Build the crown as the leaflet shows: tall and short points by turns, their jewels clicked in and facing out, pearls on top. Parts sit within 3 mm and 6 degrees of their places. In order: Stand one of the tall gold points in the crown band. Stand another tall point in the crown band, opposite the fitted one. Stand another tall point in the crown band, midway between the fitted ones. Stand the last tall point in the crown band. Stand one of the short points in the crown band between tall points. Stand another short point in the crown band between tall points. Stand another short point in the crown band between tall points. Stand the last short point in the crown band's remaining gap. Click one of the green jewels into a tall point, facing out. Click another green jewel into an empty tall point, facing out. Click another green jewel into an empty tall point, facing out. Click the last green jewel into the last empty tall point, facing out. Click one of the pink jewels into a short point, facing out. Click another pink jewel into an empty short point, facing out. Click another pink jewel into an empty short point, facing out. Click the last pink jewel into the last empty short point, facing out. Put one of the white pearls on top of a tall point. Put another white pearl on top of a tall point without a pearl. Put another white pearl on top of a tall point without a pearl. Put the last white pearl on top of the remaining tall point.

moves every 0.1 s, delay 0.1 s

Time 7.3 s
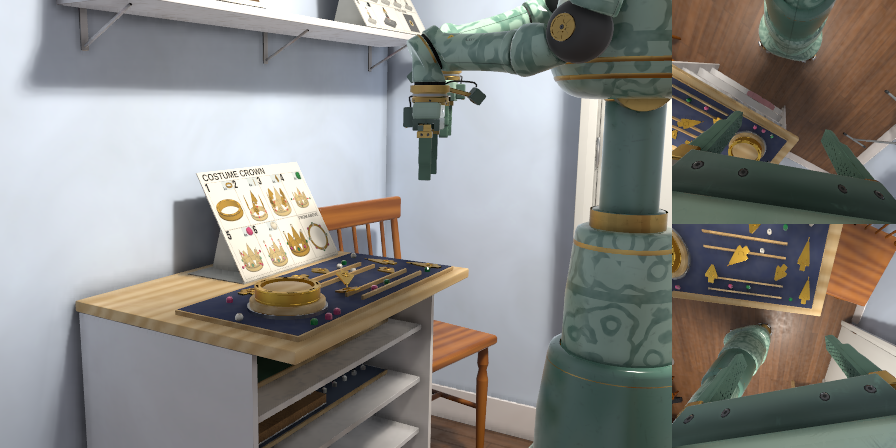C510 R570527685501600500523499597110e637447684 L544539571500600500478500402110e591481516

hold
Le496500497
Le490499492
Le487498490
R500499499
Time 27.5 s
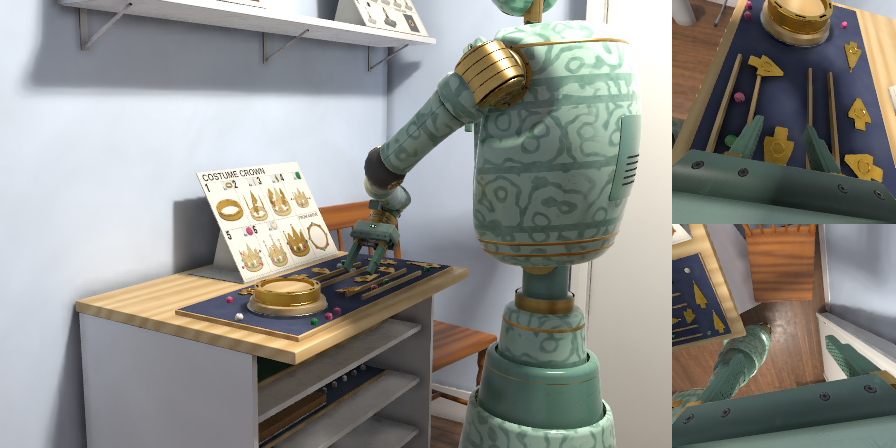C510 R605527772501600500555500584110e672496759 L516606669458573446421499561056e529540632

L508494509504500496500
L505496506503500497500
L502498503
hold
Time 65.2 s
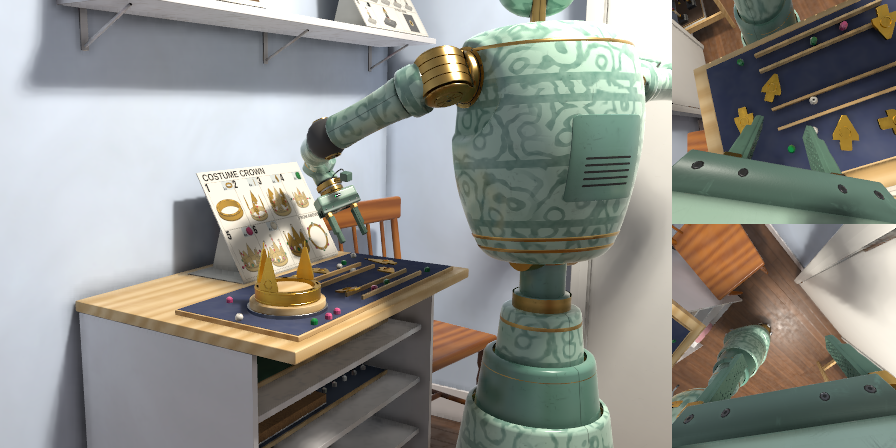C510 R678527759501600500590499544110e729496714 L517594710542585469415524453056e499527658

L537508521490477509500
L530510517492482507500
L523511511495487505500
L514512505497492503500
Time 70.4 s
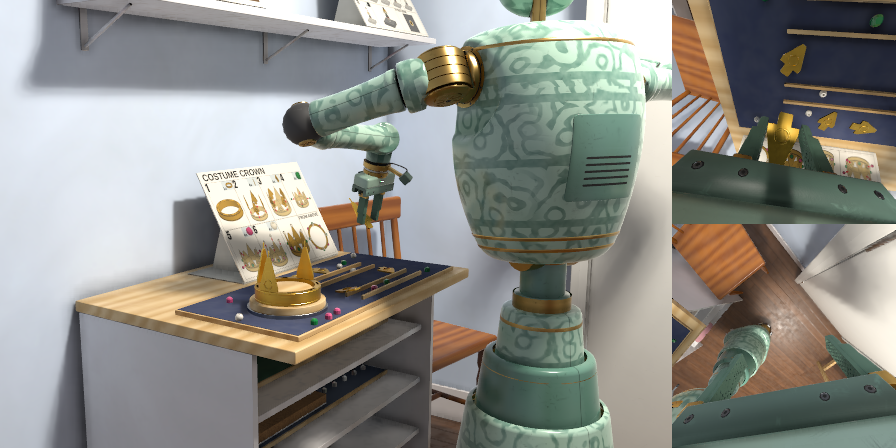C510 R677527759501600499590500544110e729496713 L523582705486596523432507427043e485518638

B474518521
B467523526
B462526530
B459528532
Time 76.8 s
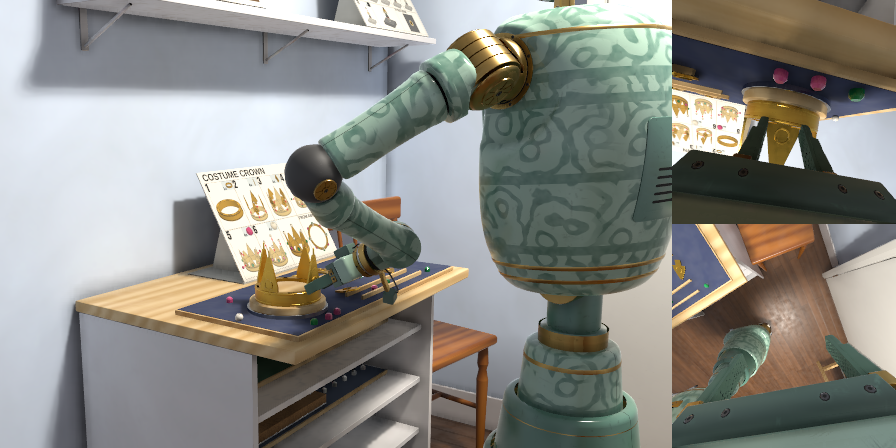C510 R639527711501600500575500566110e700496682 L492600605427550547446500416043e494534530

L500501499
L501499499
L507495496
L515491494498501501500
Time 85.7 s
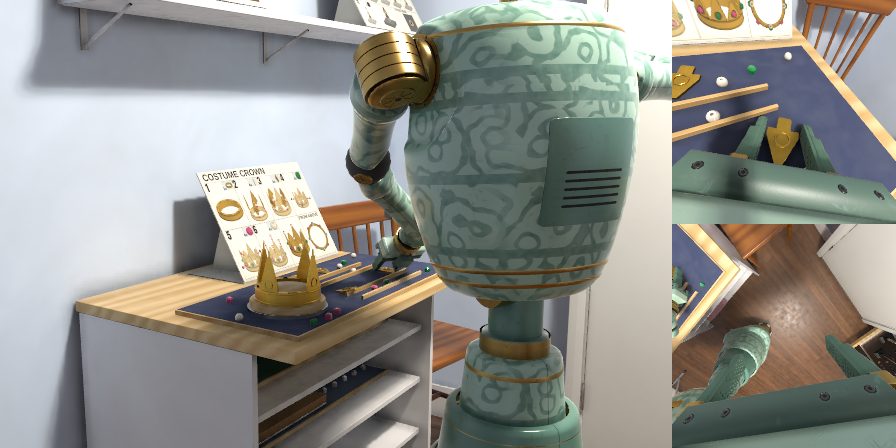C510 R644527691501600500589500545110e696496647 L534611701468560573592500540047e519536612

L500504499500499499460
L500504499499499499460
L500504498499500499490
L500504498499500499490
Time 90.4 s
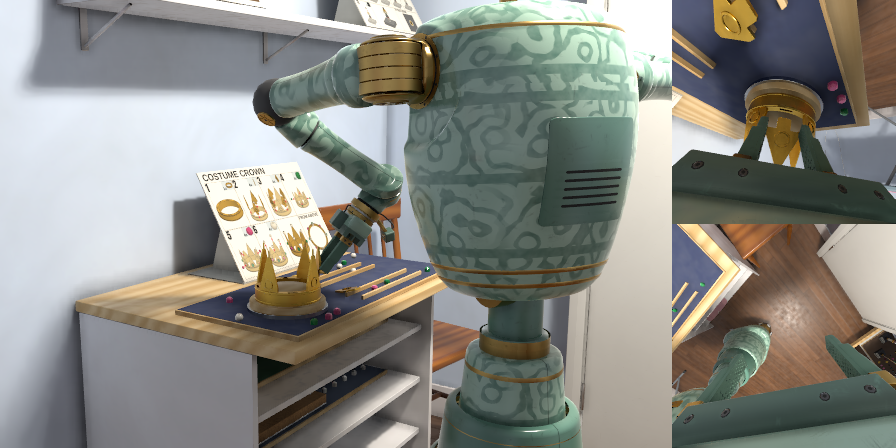C510 R644527691501600500589500545110e696496647 L495593617440579487521500402043e473506604

L500503500501500499500
L501505500
L501506500
L501506500
L500505500
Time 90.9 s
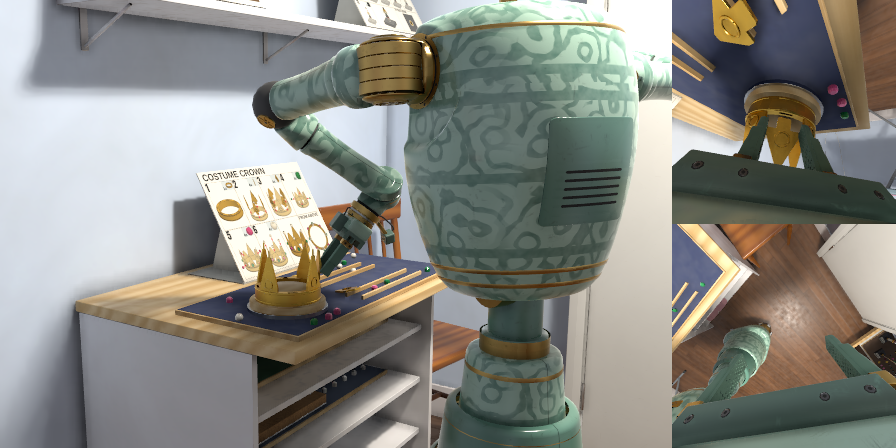C510 R644527691501600500589500545110e696496647 L495595617440579488521500402043e473508604

L500505500
L500505499
L500504499e497509495
Le495512492
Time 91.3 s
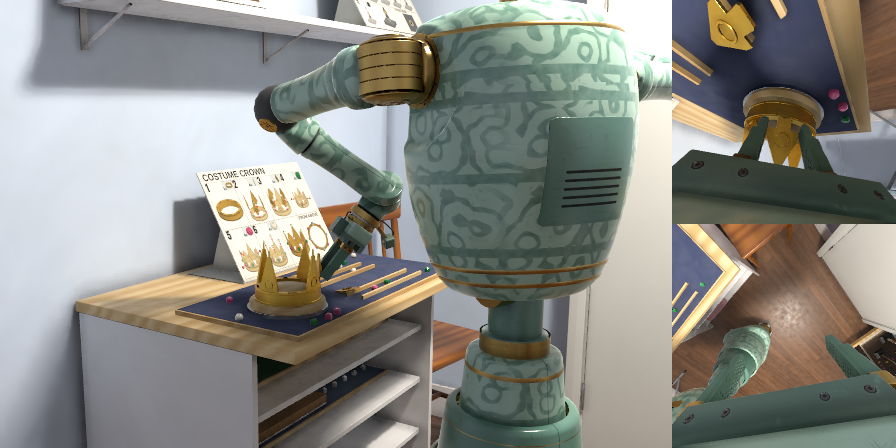C510 R644527691501600500589500545110e696496647 L495597618440579488521501402043e474510604

L500505499
hold
hold
L500503499
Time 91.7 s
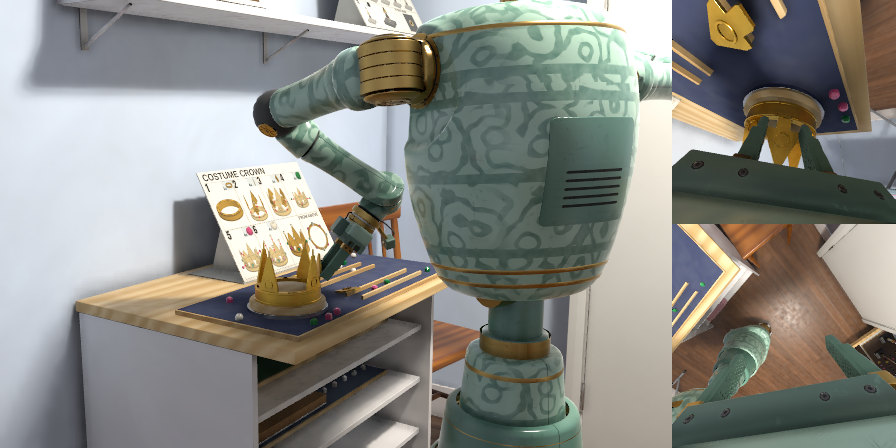C510 R644527691501600500589500545110e696496647 L495597618439578488521501402043e473512603

L500501499
L501500499
hold
L500500500
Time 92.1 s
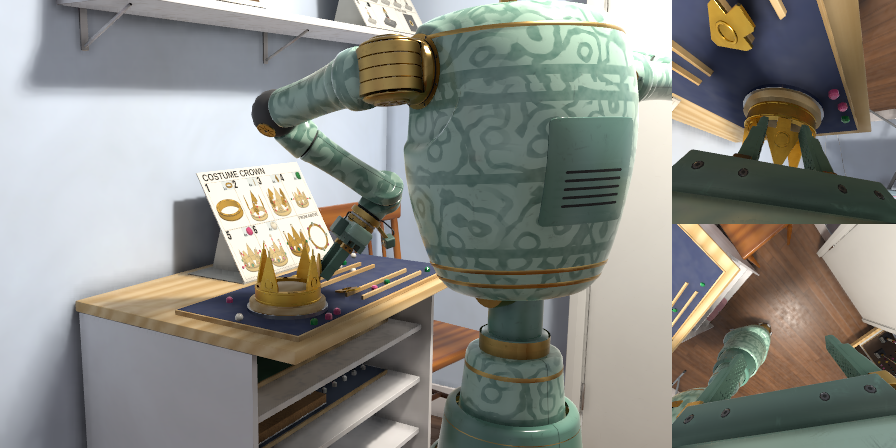C510 R644527691501600500589500545110e696496647 L495597618440579488521501402043e473512603

hold
L498500500
L498500499
L500500498
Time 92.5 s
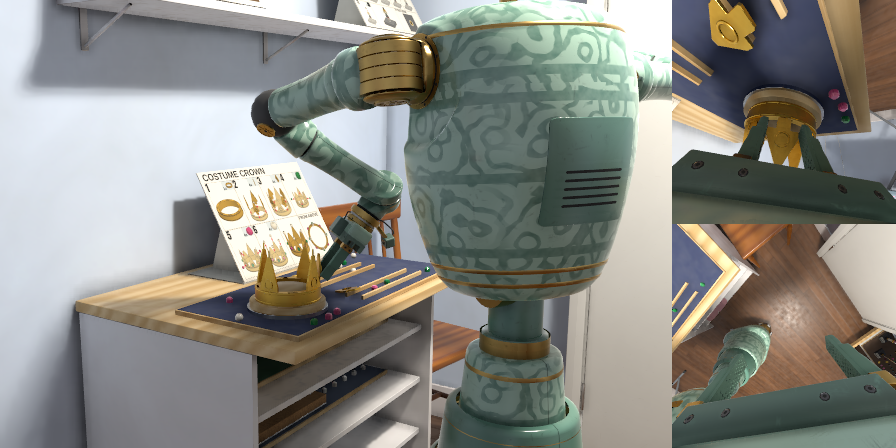C510 R644527691501600500589500545110e696496647 L495597618440579488521500402043e473512602

L501501498
L502501499
L501502500
L500503500
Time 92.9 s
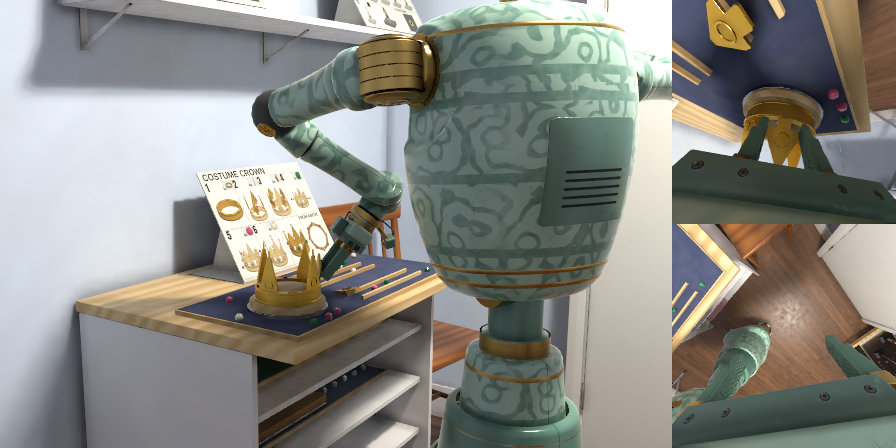C510 R644527691501600500589500545110e696496647 L495597617440579488521501402043e473512603

L499504500
hold
L499505500
hold
hold
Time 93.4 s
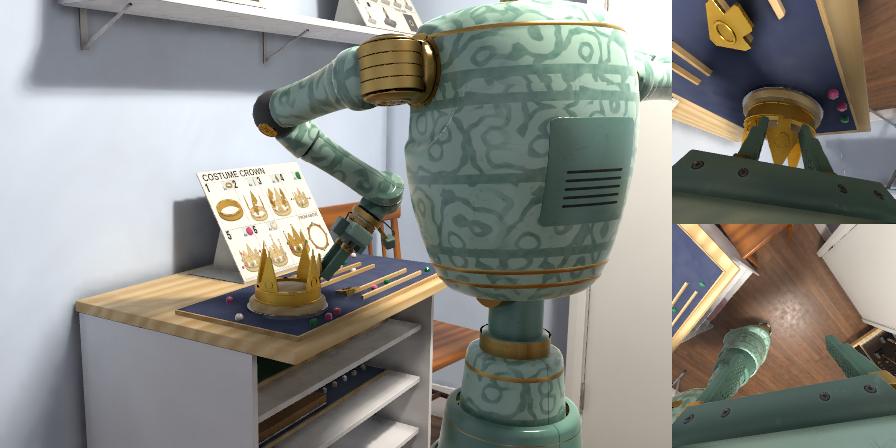C510 R644527691501600500589500545110e696496647 L495597617439579487521500402043e473512603

L499500500
L499496500
L499495499
L499498499
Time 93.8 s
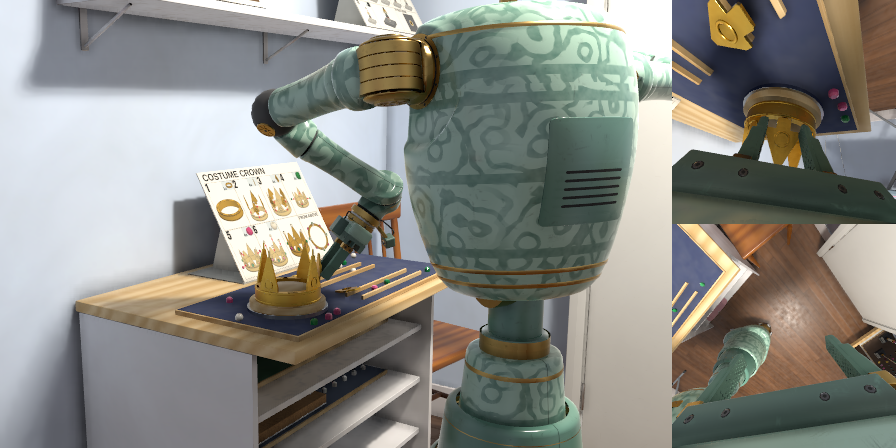C510 R644527691501600500589500545110e696496647 L495596618440579488521501402043e472511602

hold
hold
L500502500
L500504499
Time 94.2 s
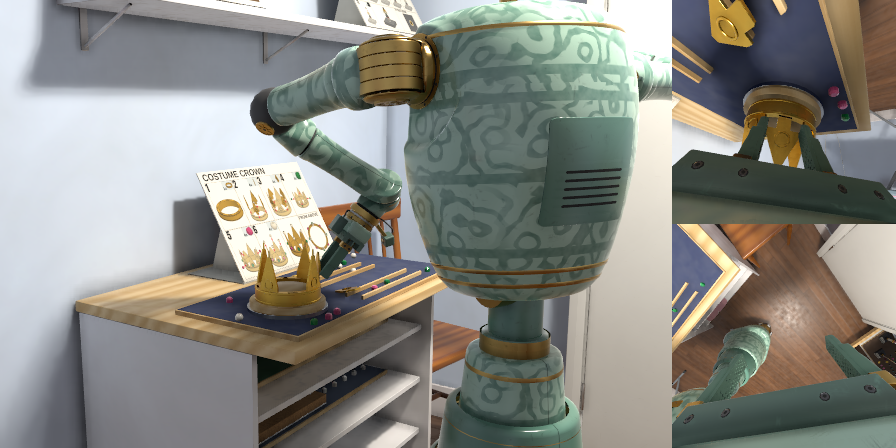C510 R644527691501600500589500545110e696496647 L495596617440579488521501402043e472511602

L500504499
L500503500
L500503500
hold
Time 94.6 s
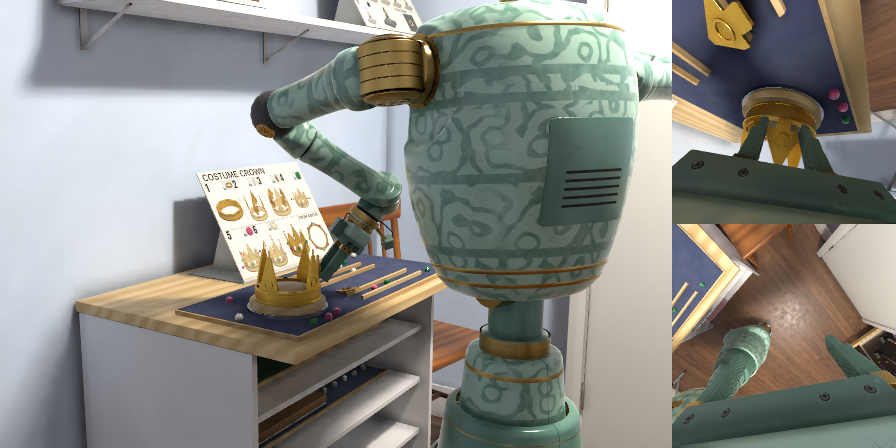C510 R644527691501600500589500545110e696496647 L494597617440579488521500402043e473512602

L500502500
hold
hold
hold
hold
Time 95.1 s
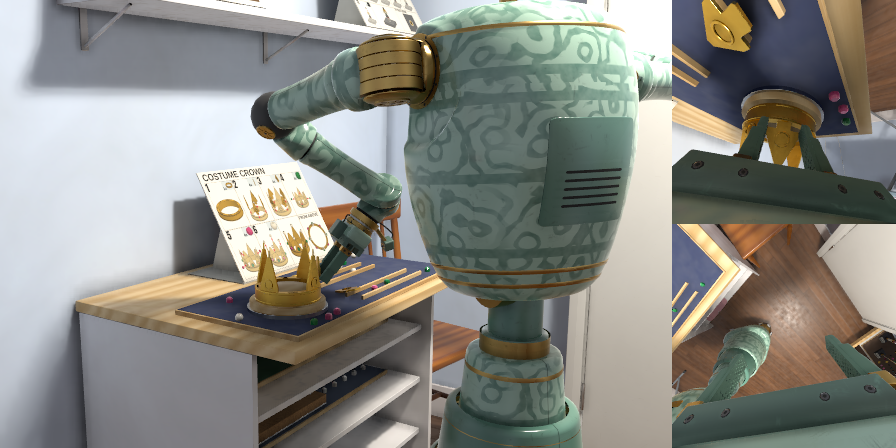C510 R644527691501600500589500545110e696496647 L494598617440579488521501402043e472513602

L500503500
L500506499
L500506499
L500505500
L500503500
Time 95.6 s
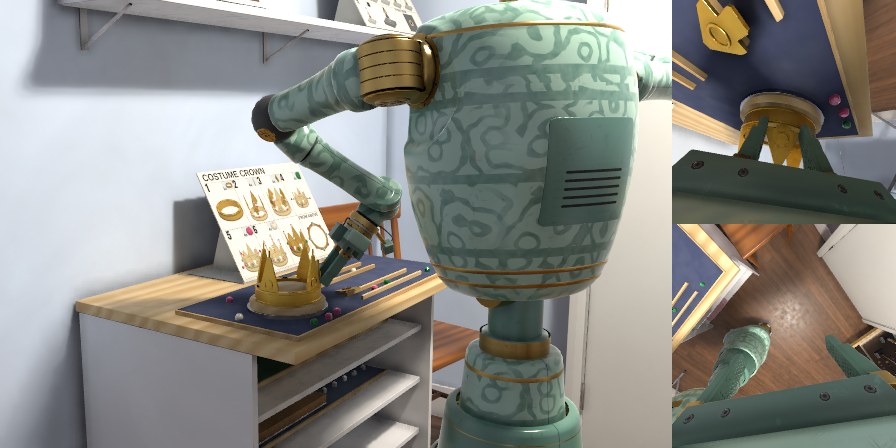C510 R644527691501600500589500545110e696496647 L494600617440579488521500402043e473514602

L500501500500500500510
hold
L500500499
hold
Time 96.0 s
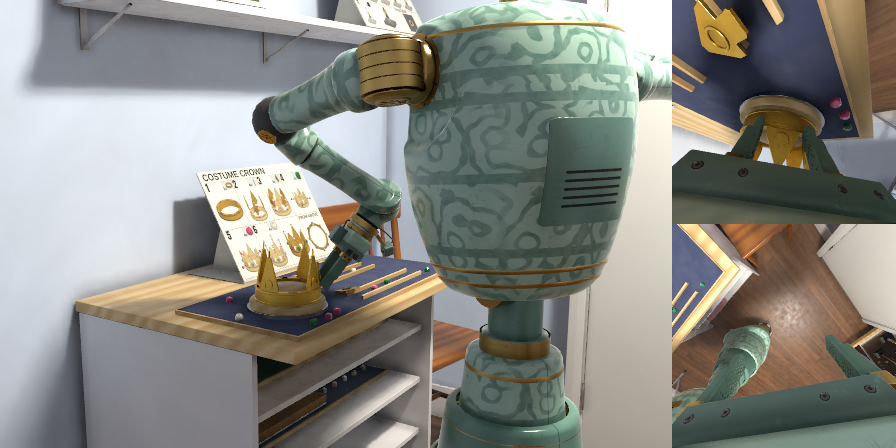C510 R644527691501600500589500545110e696496647 L494601617440579488521500402053e473515602

L501499500
L505494501
L509487504502499500500
L511483514509495500500
L511482525516489501503e505489508
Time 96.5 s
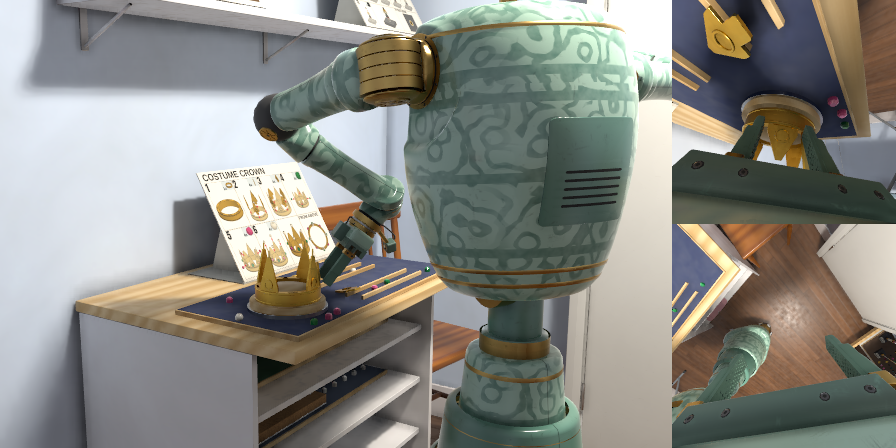C510 R644527691501600500589499545110e696496647 L497597619441580489522503403053e475511604

L507487534522484500500
L501493538527482499500
L498497538528481499500
L498498538529480497500
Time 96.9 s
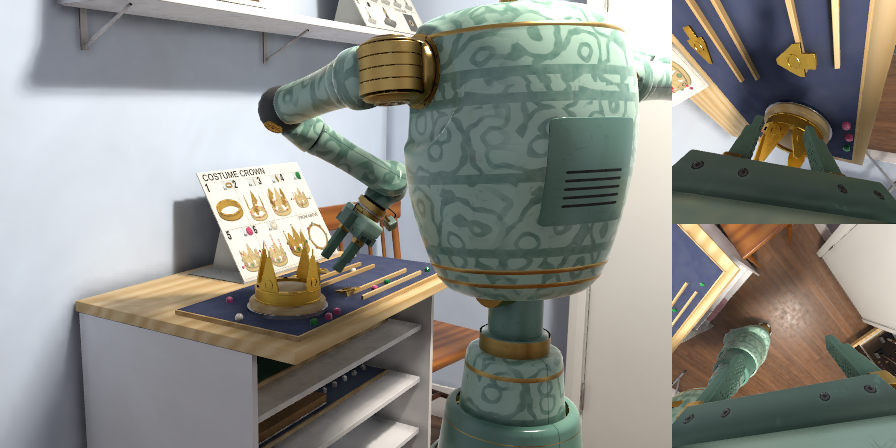C510 R644527691501600500589500545110e696496647 L499593634442581503545535418056e476510606

L498499537529480496500
L497500536529480495500
L497501535529480493500
L497502534529481492500
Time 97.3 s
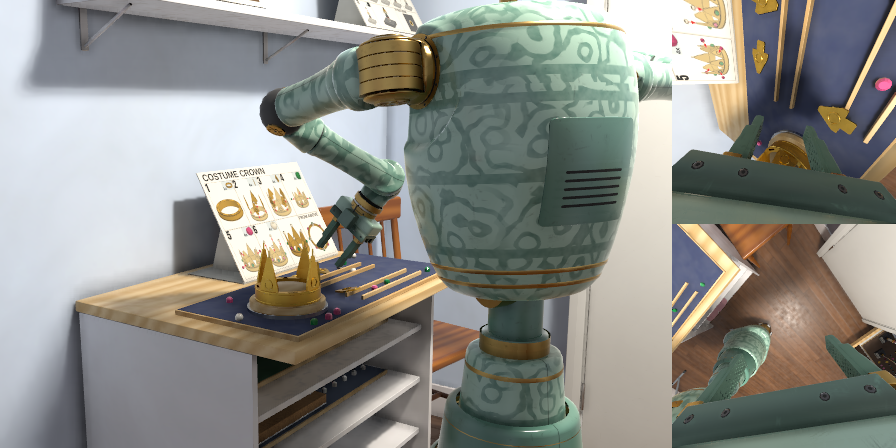C510 R644527691501600500589500545110e696496647 L498592650444580520568559457056e476512606

L497503534529481491500
L498503535529481489500
L498504536529482488500
L497505536528482487500
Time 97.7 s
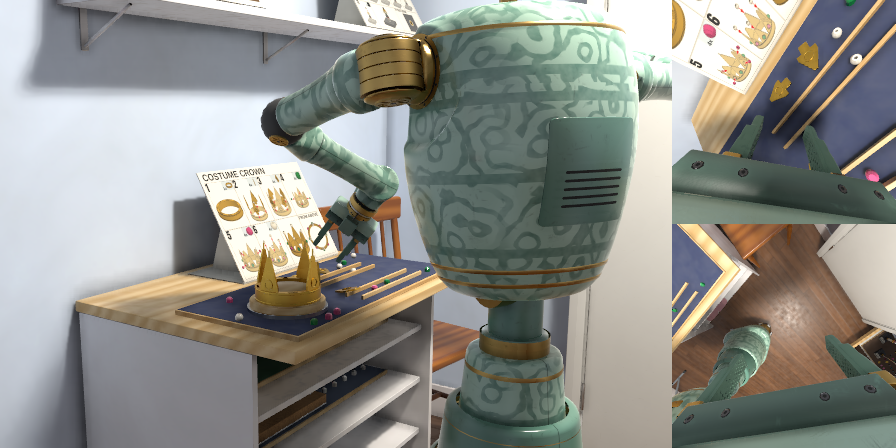C510 R644527691501600500589500545110e696496647 L497593664446576535582558500056e477516605

L497505536528483486500
L497506537528484486500
L497507536525486486500
L497508533522488486500
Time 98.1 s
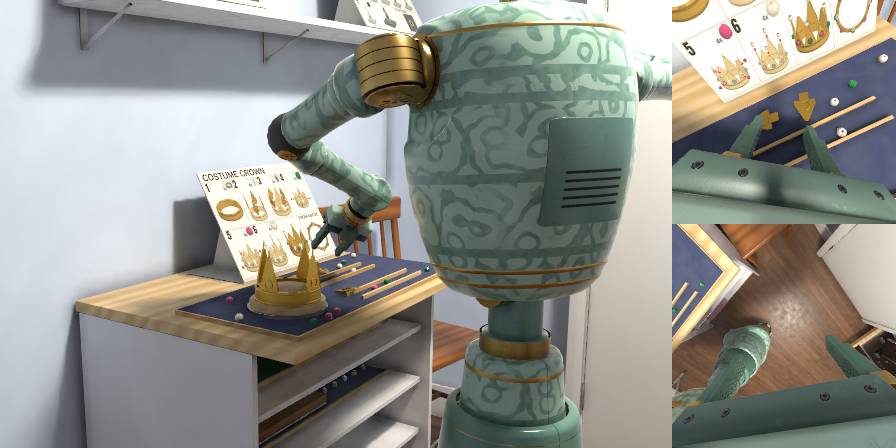C510 R644527691501600500589499545110e696496647 L496596680449569552585531542056e481524604

L497510528518491489500
L497512521513493492500
L497511513507497495500
L497509507503499498500
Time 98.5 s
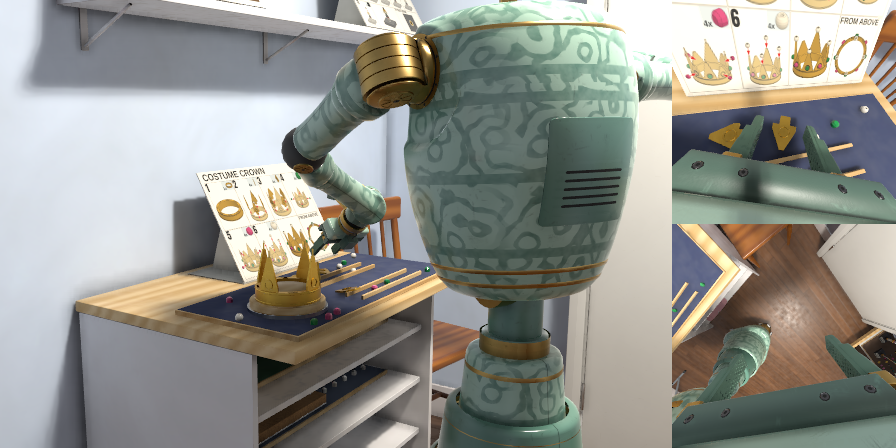C510 R644527691501600500589499545110e696496647 L494600694452562562579501561056e489531606

L498506502501500500500
hold
hold
hold
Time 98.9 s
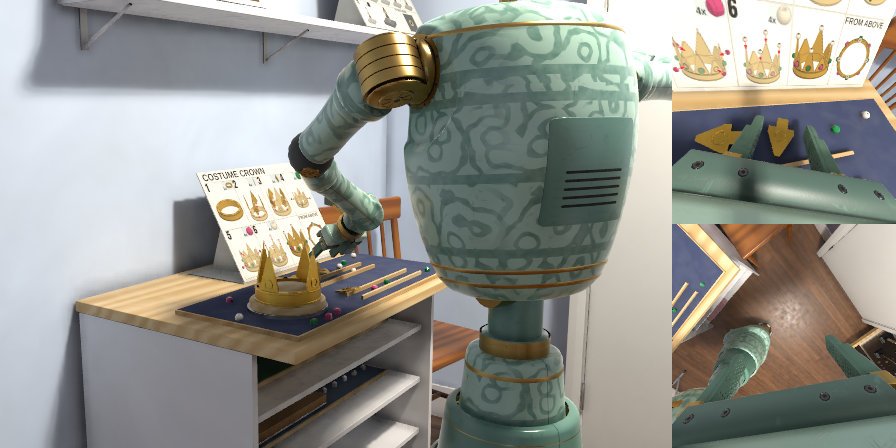C510 R644527691501600500589500545110e696496647 L493603695452561562579500561056e490532606

L500503500
L499507501500501500500
L498511503
L497513504
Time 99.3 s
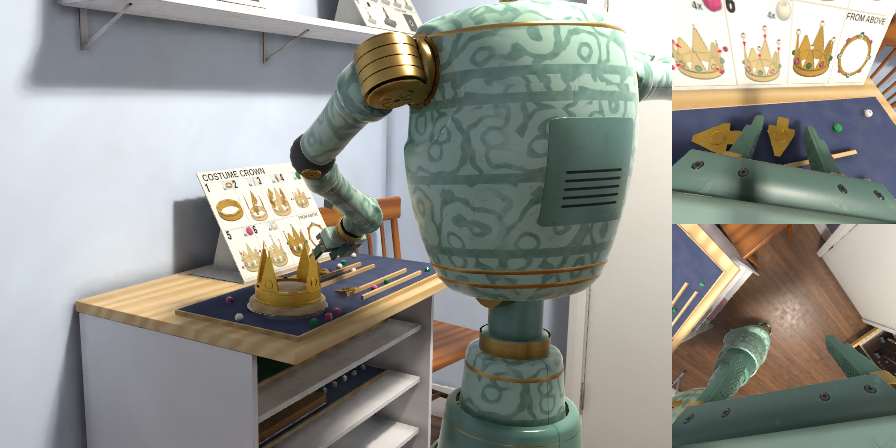C510 R644527691501600500589500545110e696496647 L493605695452561563580500560056e491532606

L497513504
L497512504
L498508503
L499505501501500500500
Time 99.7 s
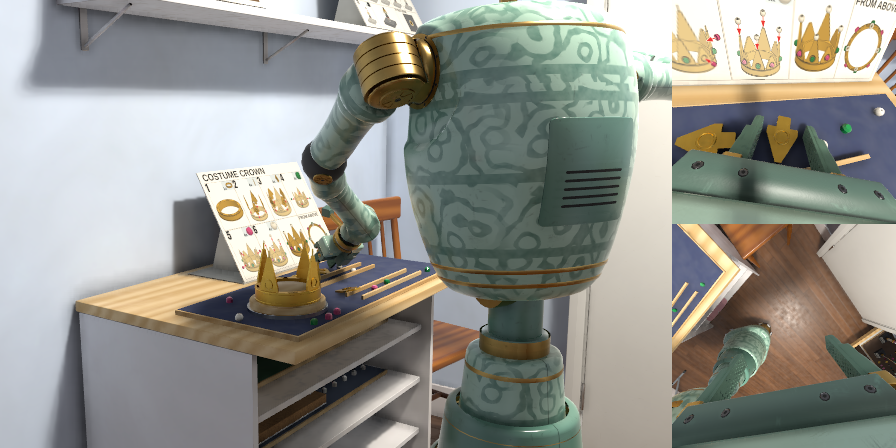C510 R644527691501600500589499545110e696496647 L492611697452562563580500560056e497535607

hold
L499501500500500500500
L499501500
L500501499500500500460
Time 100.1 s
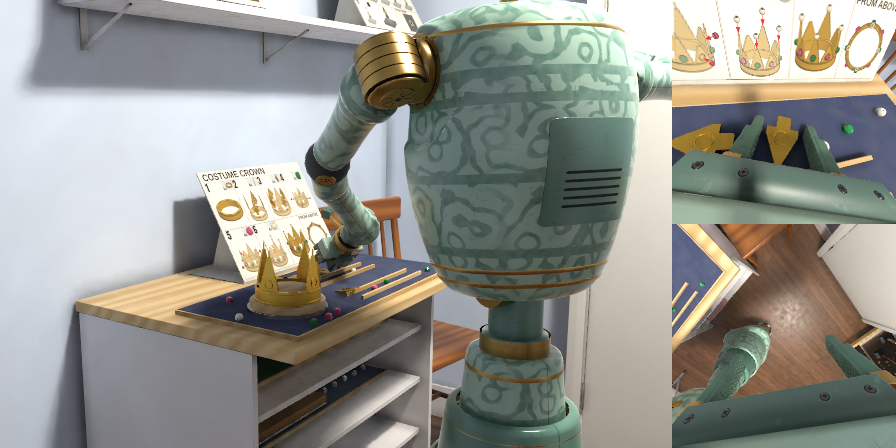C510 R644527691501600500589500545110e696496647 L491611698452561563580500560056e498536607

L500501499500500500460
L500501499499500500460
L500501499499500499490
L500501499500500499490
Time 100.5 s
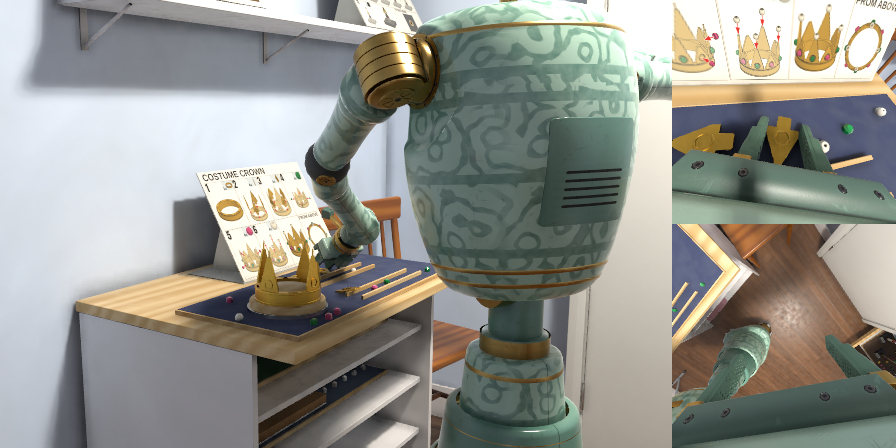C510 R644527691501600500589500545110e696496647 L492611698452561563580500560043e498536607

L500501499500500500490
hold
hold
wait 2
L499492498
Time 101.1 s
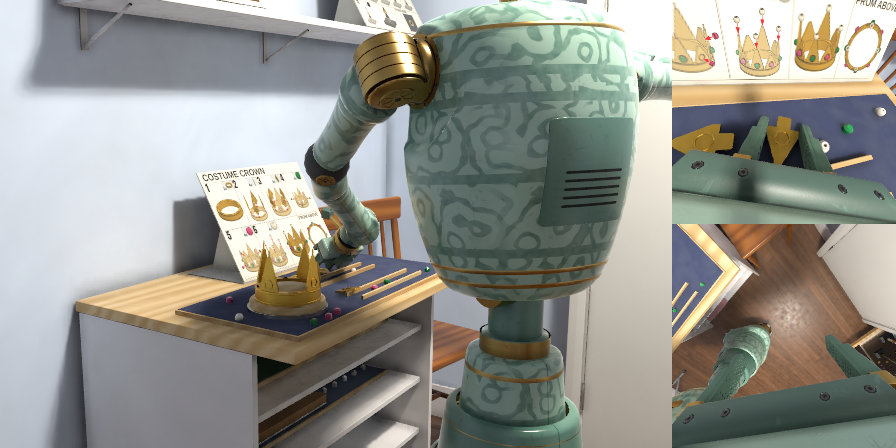C510 R644527691501600500589500545110e696496647 L492611698452560564580500560043e498536607

L496483496499499498500
L486477486499498492500e459480491
L476475474499496486500
L469477464498495482500
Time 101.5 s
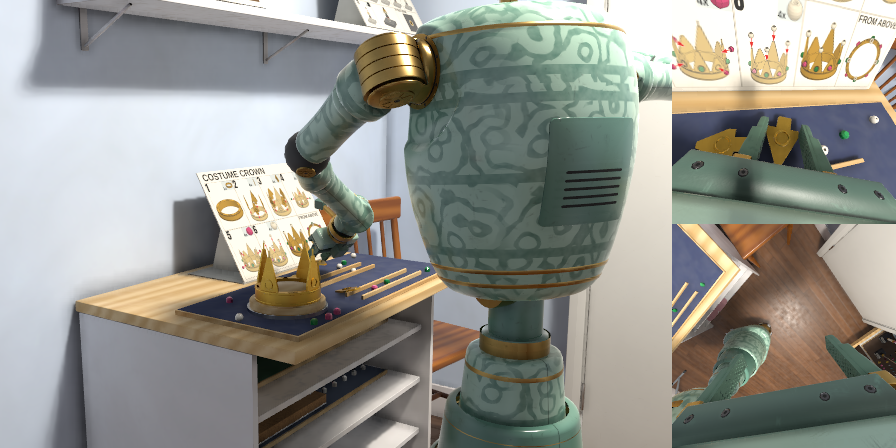C510 R644527691501600500589500545110e696496647 L486602692457566561578492563043e482529602

L466480460498494479500
L465483457497493478500
L466485455496492478500
L469485454495492478500
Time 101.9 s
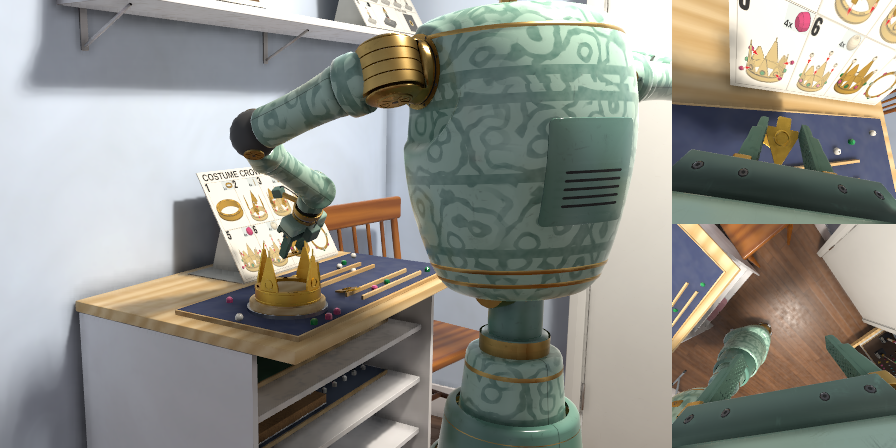C510 R644527691501600500589500545110e696496647 L471595673474579555565472571043e460519583

L471486453495492478500e471473454
L473487451494491478500
L475488449493491478500
L477489448492490477500
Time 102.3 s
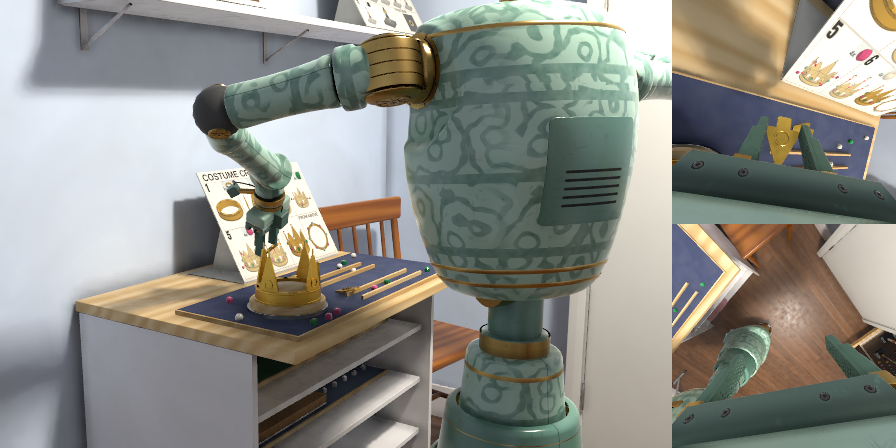C510 R644527691501600500589500545110e696496647 L461590655493588547547461579043e451511568

L479489448491489477500
L484490448490489477500
L488491449489489476500
L493493452487488475500
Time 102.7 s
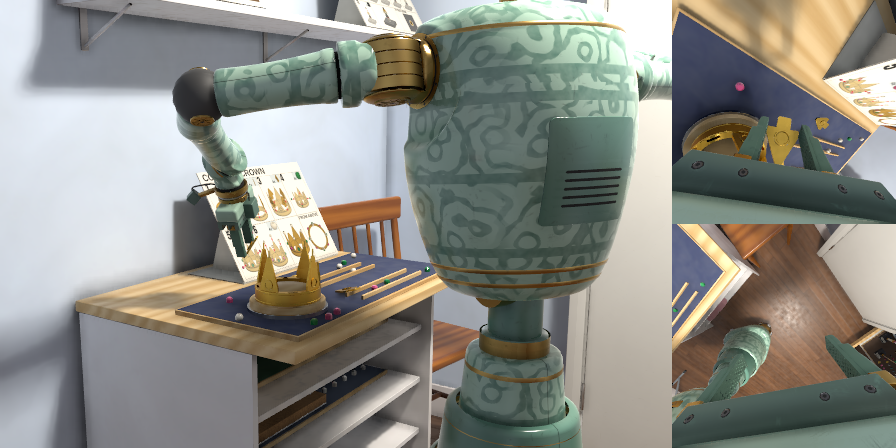C510 R644527691501600500589500545110e696496647 L453586632516592536519461590043e447504549

L499495457486488474500
L507498465485489476500
L512501473485490478500
L515505481486491481500
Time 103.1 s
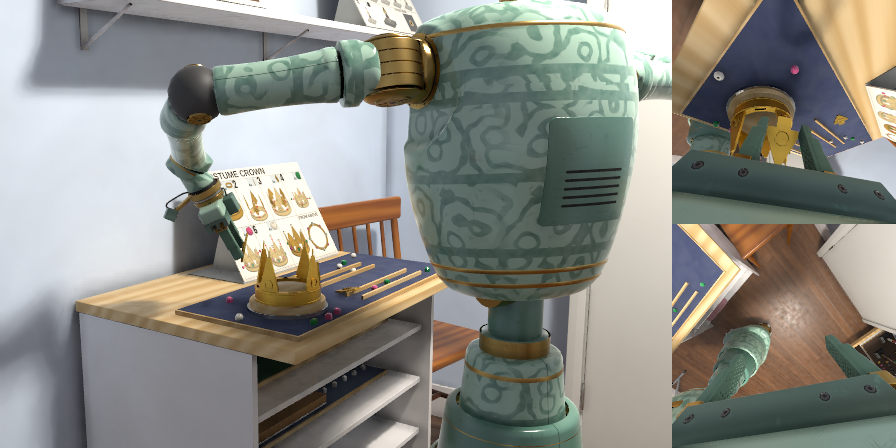C510 R644527691501600500589500545110e696496647 L453584615544587522491479597043e447503541

L516509486487493484500
L513513492491496490500
L510516496495498494500e501506511
L507514498
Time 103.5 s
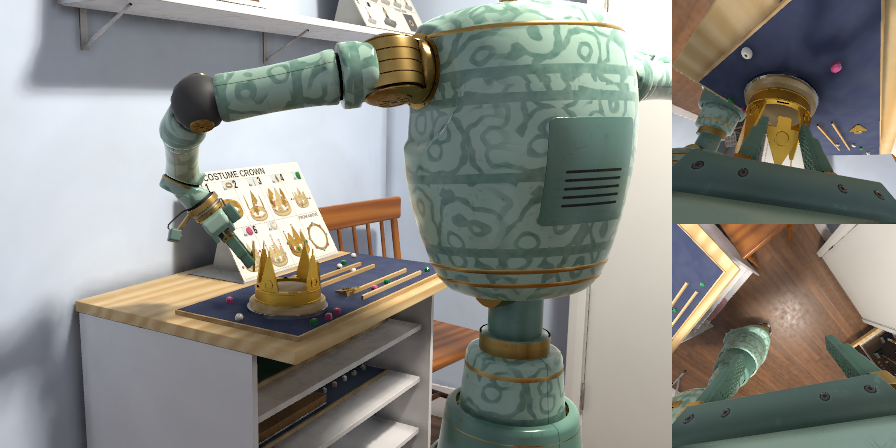C510 R644527691501600500589500545110e696496647 L459589610559579514480498598043e447507544

L504510499499499500500
L502505500
hold
hold
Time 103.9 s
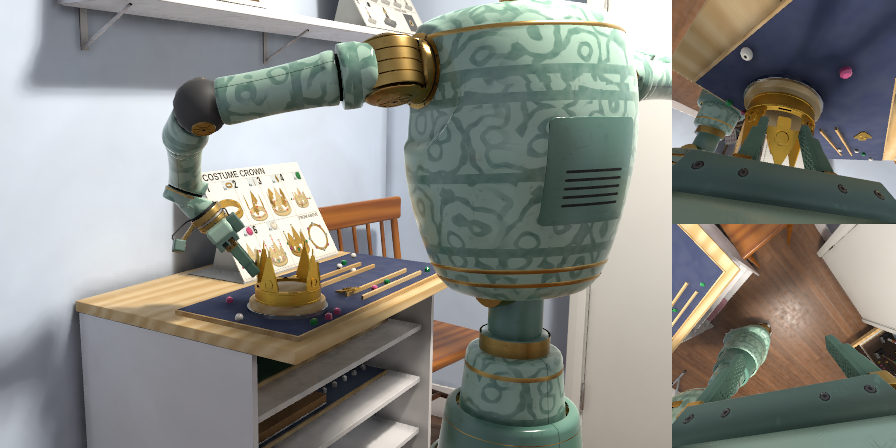C510 R644527691501600500589500545110e696496647 L461593610560579513479500598043e447508547

L500500499
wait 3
L499502499
L499504497
L499505498
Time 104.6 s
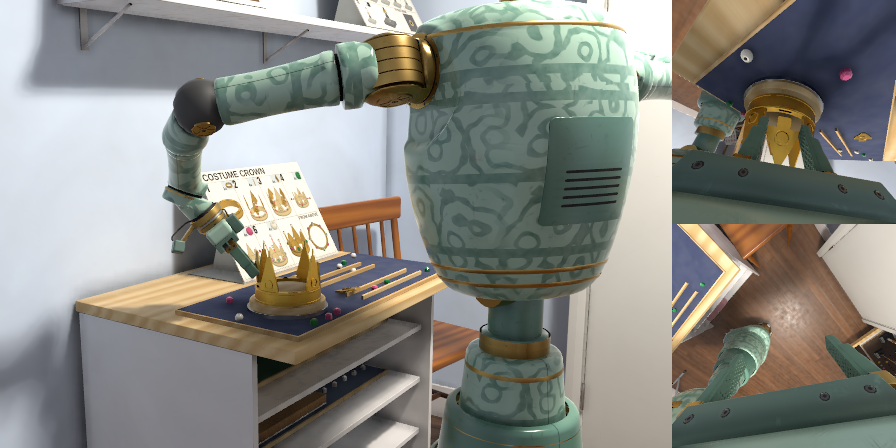C510 R644527691501600500589500545110e696496647 L461594610560579513479500598043e447509547

L499505499
L500505500
L501505500
L501505500
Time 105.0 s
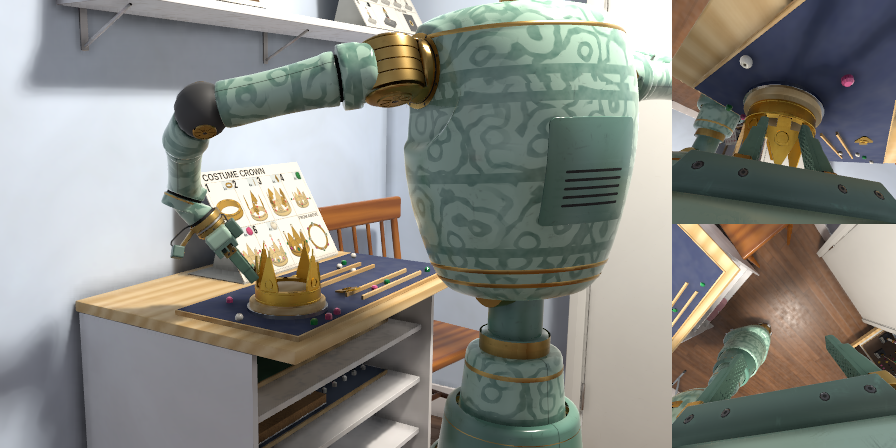C510 R644527691501600500589500545110e696496647 L460596609560579513479500598043e448510547

L500504500
L500505500
L500506500500500501500
hold
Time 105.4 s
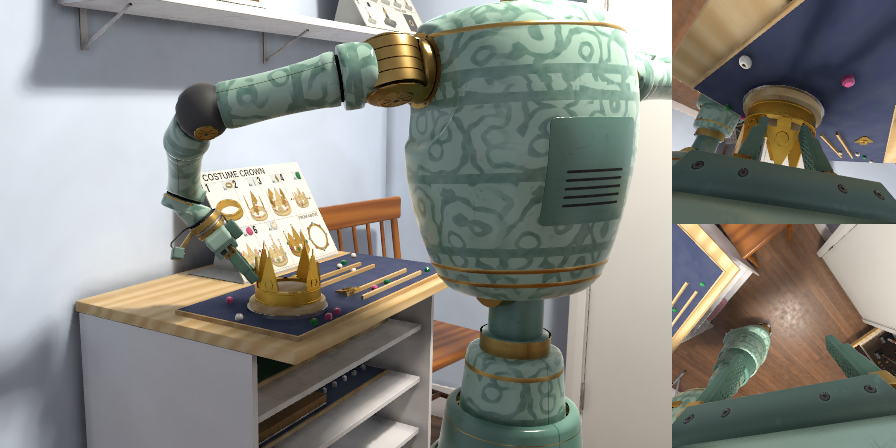C510 R644527691501600500589500545110e696496647 L460596609561578513479500598043e448510548

hold
L500501500
L501496500
hold
L501498500
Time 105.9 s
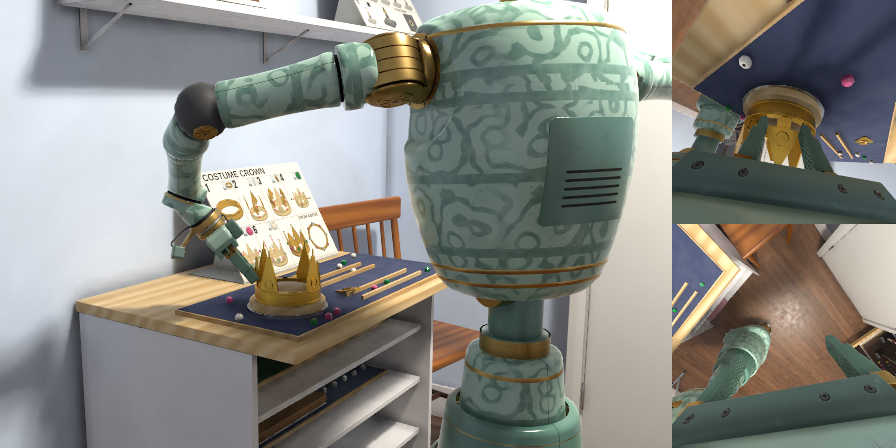C510 R644527691501600500589499545110e696496647 L460595609560579513479500598043e448510547

hold
L501500500
L501502500
L500504499
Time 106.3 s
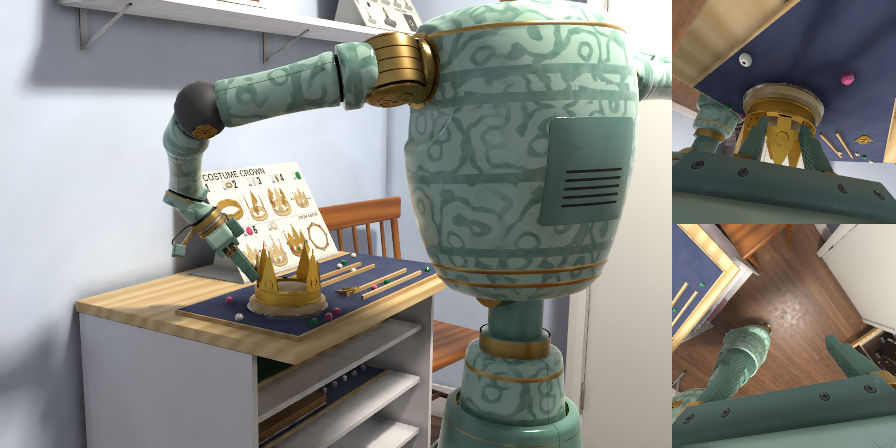C510 R644527691501600500589499545110e696496647 L461596609560579513479500598043e448510547

L500504499
L500503500
L500503500
L500503499
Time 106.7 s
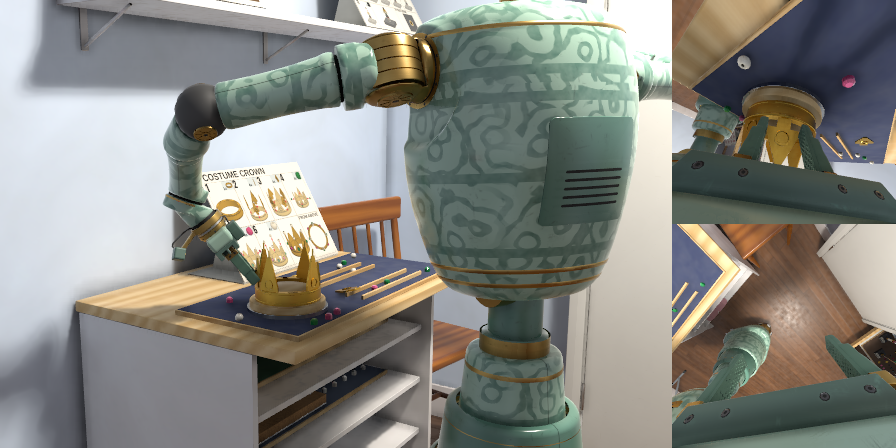C510 R644527691501600500589500545110e696496647 L461597609560579513479500598043e448511547

hold
hold
hold
L500503500
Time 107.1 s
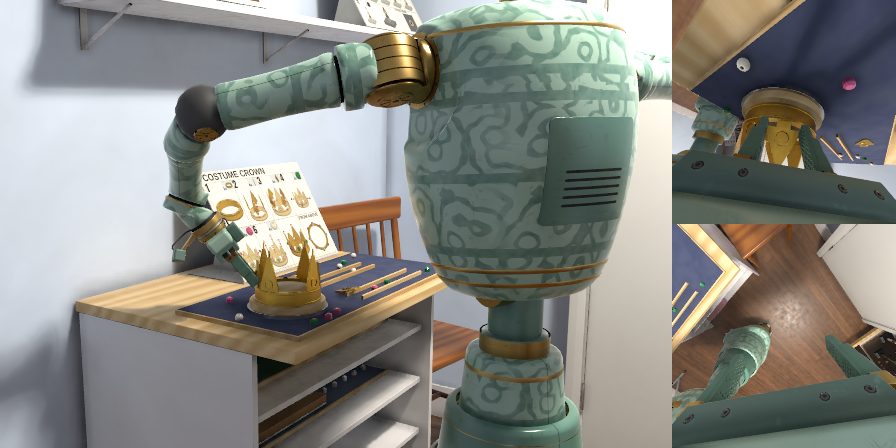C510 R644527691501600500589500545110e696496647 L461598609560579513479500598043e448511548

L500506500
L500506500
L500505500
L500503500
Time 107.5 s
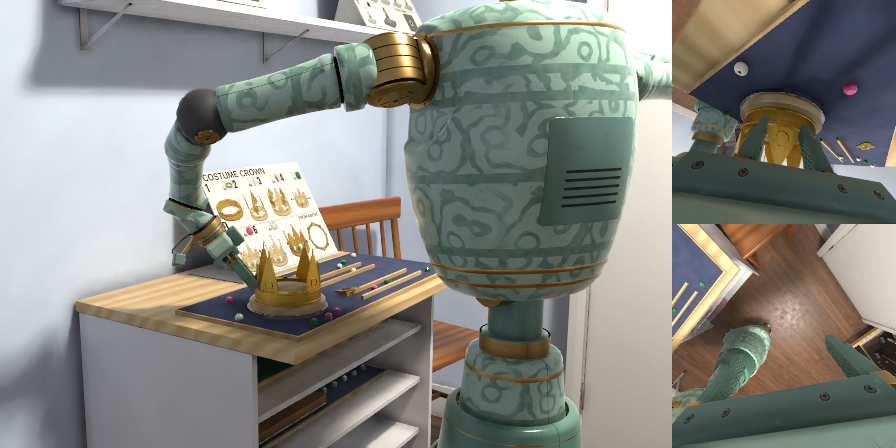C510 R644527691501600500589500545110e696496647 L461600609560579513479500598043e448513549

L500502500500500500510
hold
hold
hold
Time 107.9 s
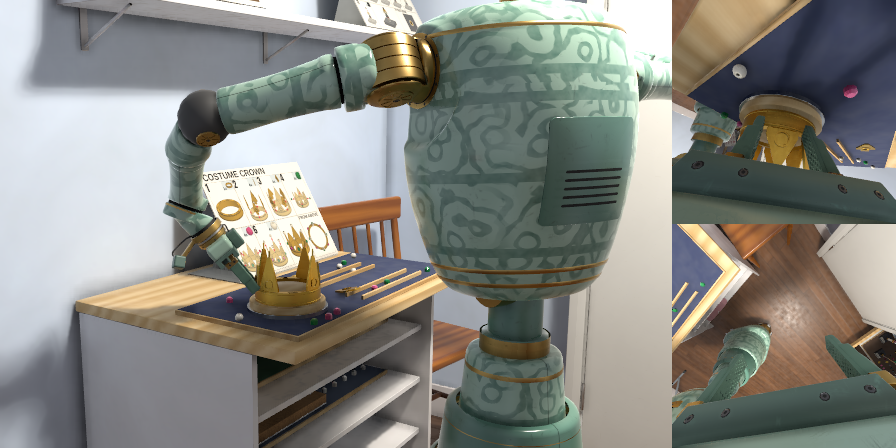C510 R644527691501600500589500545110e696496647 L461601609560579513479500598053e448513549

L500498499
L495492498
L490485498499497500500
L489477499493488499500
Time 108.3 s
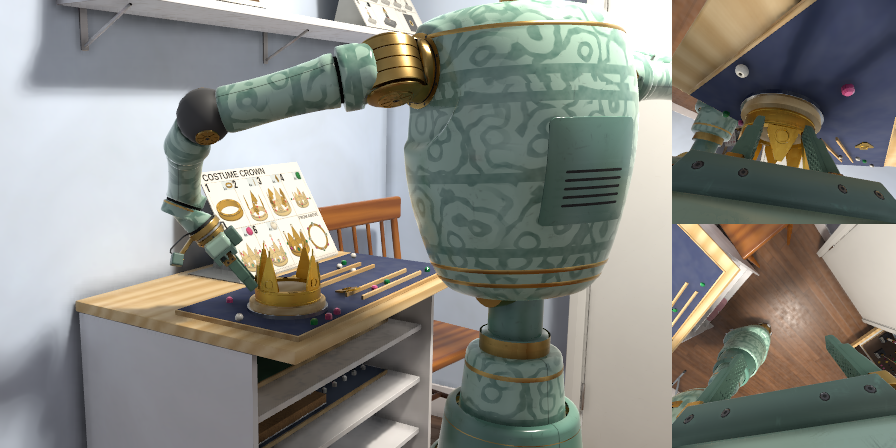C510 R644527691501600500589500545110e696496647 L459599609560579513478500598053e448512548

L489472500487478497503
L494474503482471496500
L499478506480468495500
L502482509480466494500
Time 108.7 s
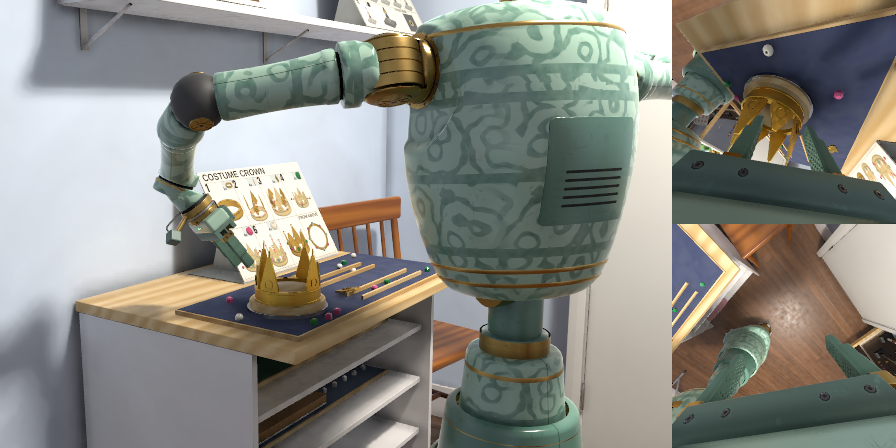C510 R644527691501600500589499545110e696496647 L456588610557580517446521582056e447506544

L503485511480465494500e498488500
L505486515480465493500
L507488518481465492500
L508492521481466492500
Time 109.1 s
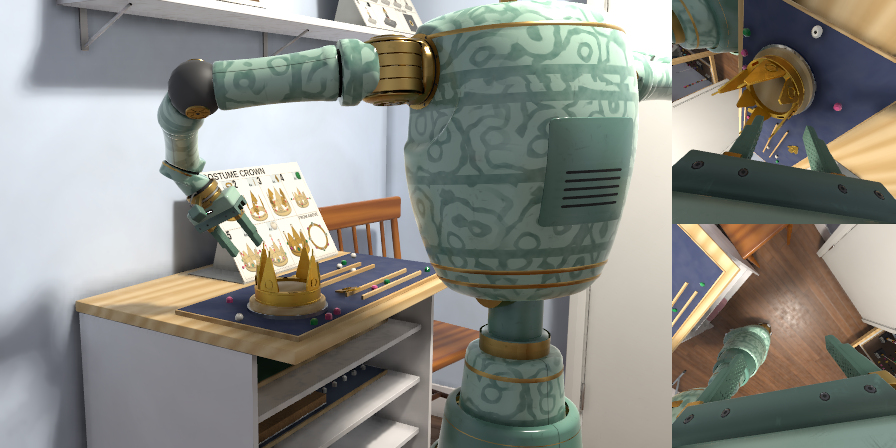C510 R644527691501600500589499545110e696496647 L458581617554581524416548526056e446501544

L508494524481466492500
L509495528482465492500
L510497529483465491500
L511499530483466490500e501504520
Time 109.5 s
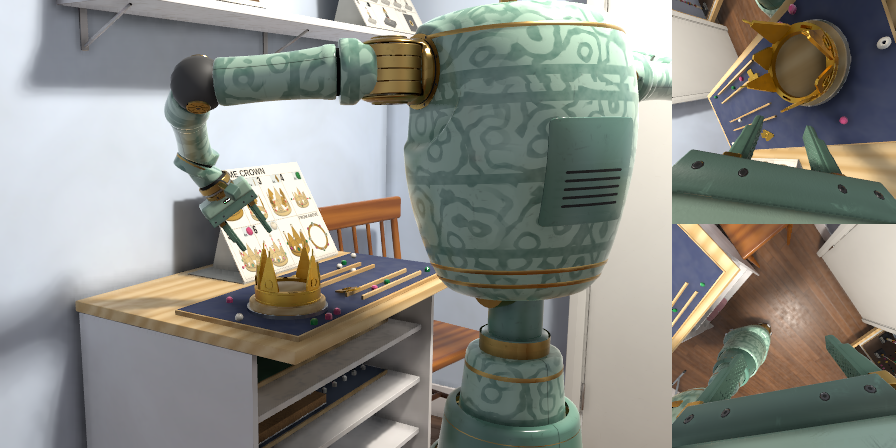C510 R644527691501600500589499545110e696496647 L461579627551581528422557474056e446499549

L511501532483466490500e503506520
L511503533484466490500e504506521
L512504533485466489500e504504525
L512508533485466488500e506507526
